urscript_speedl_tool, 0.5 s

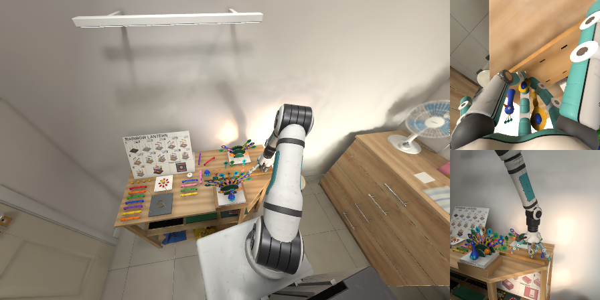R 258 883 624, -5 100 4, -16 -5 99, 7, tips 0 -10 147, 113 -37 129, 8 10 147, -7 9 147, -113 -37 129. Base. Camera 938, 0 74 67, 100 0 0

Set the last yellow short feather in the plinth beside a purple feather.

speedl(in_tool([0.000, 0.000, 0.000, 0.00, 0.00, 0.00]), a=5)
rq_move(255)
set_thumb([0.000, 0.012, -0.005])
set_index([-0.004, 0.002, 0.004])
set_middle([-0.006, -0.009, -0.002])
set_ring([0.008, -0.009, -0.004])
set_little([0.004, 0.001, 0.005])
set_base([0.000, 0.000, 0.000])
